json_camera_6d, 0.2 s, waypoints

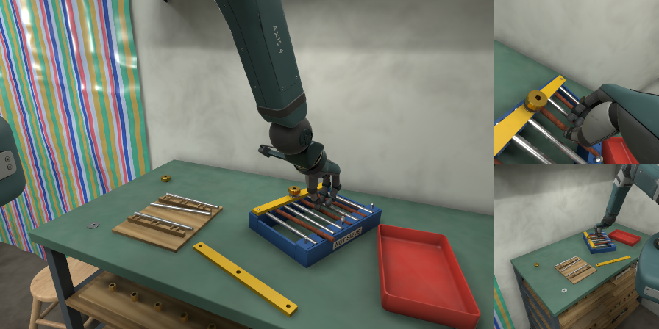R 173 87 702, 7 89 45, 79 -32 52, 10, tips 15 34 125, 24 59 126, 6 60 125. Base. Camera 393, 0 -93 -36
{"arm": {"position": [0.173, 0.087, 0.702], "rotation": [-0.608, -0.314, 0.729, 0.790, -0.324, 0.520], "gripper": 0.010, "thumb": [0.015, 0.034, 0.125], "index": [0.024, 0.059, 0.126], "middle": [0.006, 0.060, 0.125]}, "base": [0.000, 0.000, 0.000]}

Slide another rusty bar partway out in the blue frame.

{"arm": {"position": [0.171, 0.098, 0.709], "rotation": [-0.611, -0.314, 0.727, 0.788, -0.327, 0.522], "gripper": 0.010, "thumb": [0.015, 0.034, 0.125], "index": [0.024, 0.060, 0.126], "middle": [0.006, 0.059, 0.125]}, "base": [0.000, 0.000, -0.001]}
